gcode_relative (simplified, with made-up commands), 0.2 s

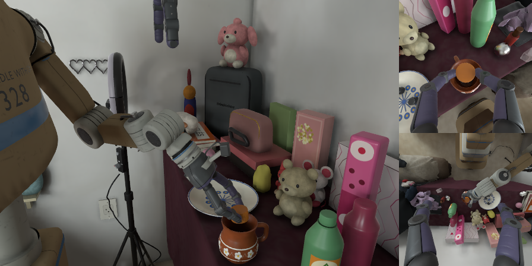R 336 -86 482, 0 0 -100, 0 100 0, 126, tips 0 -74 146, 0 74 147. L 482 -66 122, 60 -31 -73, -46 -89 0, 32, tips 0 25 146, 0 -24 146. Camera 267 -577 496, 23 91 -34, 97 -25 0

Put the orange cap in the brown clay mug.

T2 G91 G1 X1.0 Y-0.9 Z-9.0 A0.0 B0.0 C0.0 S17.5
